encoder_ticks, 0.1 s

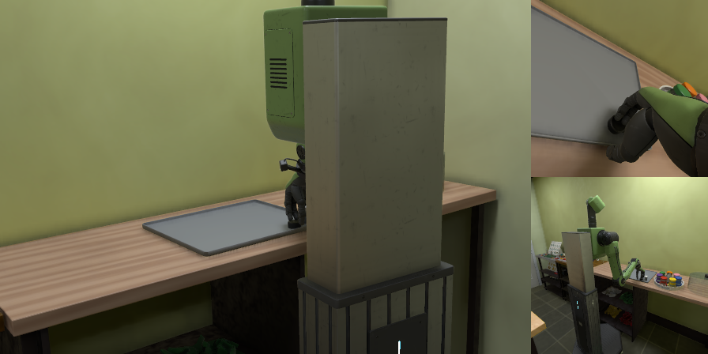R joints -1 9 117 -84 17, 454 -217 38, -7 2 -100, 97 -25 -7, 46, tips 15 16 124, 24 77 125, 7 78 125, -10 40 66. Torso joints 796. Base. Camera -904 696 496, 84 -50 -21, -52 -85 -3
2038,2155,3376,1093,2243,46,15,16,124,24,77,125,7,78,125,-10,40,66,796,0,0,2048

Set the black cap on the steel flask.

2044,2142,3364,1103,2216,47,15,16,124,24,77,125,6,78,125,-10,40,66,796,0,0,2048
